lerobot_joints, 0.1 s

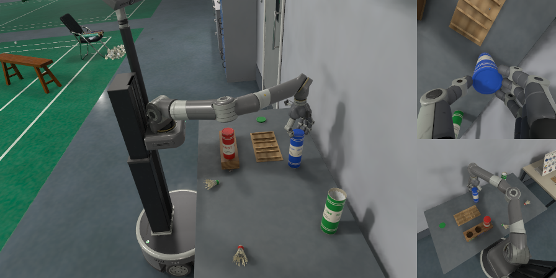R joints 36 79 85 61 137 -109 -148, 771 -48 240, 3 2 -100, 88 47 4, 62, tips 0 -41 175, 30 32 177, 0 44 178, -30 32 177. Torso joints 777. Base. Camera 351 -1265 1133, -4 81 -59, 100 -2 -9
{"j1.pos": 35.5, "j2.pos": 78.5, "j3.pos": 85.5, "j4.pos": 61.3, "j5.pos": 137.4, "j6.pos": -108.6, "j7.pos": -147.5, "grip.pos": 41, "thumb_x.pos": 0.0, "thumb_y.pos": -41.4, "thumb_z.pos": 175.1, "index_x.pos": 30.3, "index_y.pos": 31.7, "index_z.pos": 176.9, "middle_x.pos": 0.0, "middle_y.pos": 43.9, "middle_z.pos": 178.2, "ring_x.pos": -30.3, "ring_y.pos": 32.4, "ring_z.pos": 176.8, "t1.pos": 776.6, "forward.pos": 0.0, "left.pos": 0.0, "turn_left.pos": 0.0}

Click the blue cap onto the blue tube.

{"j1.pos": 35.6, "j2.pos": 78.2, "j3.pos": 85.3, "j4.pos": 61.4, "j5.pos": 137.9, "j6.pos": -108.9, "j7.pos": -147.4, "grip.pos": 31, "thumb_x.pos": 0.0, "thumb_y.pos": -16.5, "thumb_z.pos": 169.1, "index_x.pos": 30.3, "index_y.pos": 23.8, "index_z.pos": 175.0, "middle_x.pos": 0.0, "middle_y.pos": 24.7, "middle_z.pos": 175.2, "ring_x.pos": -30.3, "ring_y.pos": 24.9, "ring_z.pos": 175.6, "t1.pos": 775.8, "forward.pos": 0.0, "left.pos": 0.0, "turn_left.pos": 0.0}
